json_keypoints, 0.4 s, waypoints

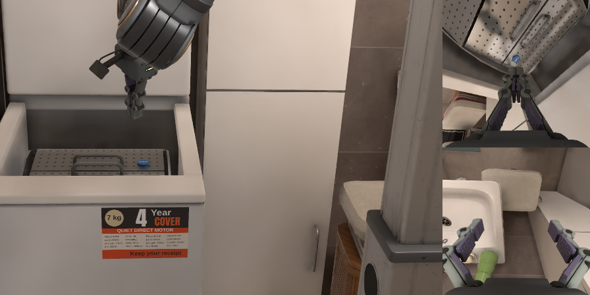R 532 -215 1015, 0 0 -100, 0 100 0, 106. L 480 419 883, 28 3 -96, 75 62 24, 0. Camera -917 410 1408, 91 -11 -40, -10 -99 4
{"right": {"points": [532.0, -215.2, 1135.5, 531.8, -278.4, 1015.6, 531.8, -152.5, 1015.3]}, "left": {"points": [446.6, 415.2, 997.8, 487.7, 424.9, 885.1, 472.7, 412.6, 880.3]}}

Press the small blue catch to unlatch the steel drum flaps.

{"right": {"points": [531.8, -215.1, 1135.5, 531.7, -278.3, 1015.6, 531.7, -152.3, 1015.4]}, "left": {"points": [463.5, 422.4, 961.4, 517.8, 422.6, 854.0, 500.2, 416.0, 846.9]}}
